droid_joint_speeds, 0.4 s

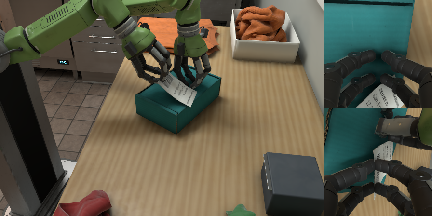R joints -34 -30 59 85 10 -97 60, 500 -12 134, 62 1 -78, 78 2 62, 0, tips 18 -8 144, 18 2 143, -18 0 143, -18 -10 144. L joints -16 6 48 54 43 -122 -144, 574 51 86, 15 -6 -99, 91 -37 16, 6, tips 18 12 146, 18 -11 146, -18 -11 146, -18 11 146. Torso joints 828. Base. Camera 709 -727 613, -22 75 -63, 96 28 0

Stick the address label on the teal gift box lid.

[-0.02, -0.04, -0.01, 0.05, -0.05, 0.04, 0.01, 1.00, 0.003, 0.004, -0.001, 0.000, 0.003, 0.000, 0.000, 0.000, 0.002, 0.000, 0.003, -0.003, 0.04, 0.02, 0.10, -0.02, 0.09, -0.15, 0.05, 0.90, 0.000, 0.000, 0.000, 0.000, 0.000, 0.000, 0.000, 0.000, 0.000, 0.000, 0.000, 0.000, 0.001, 0.000, 0.000, 0.000]
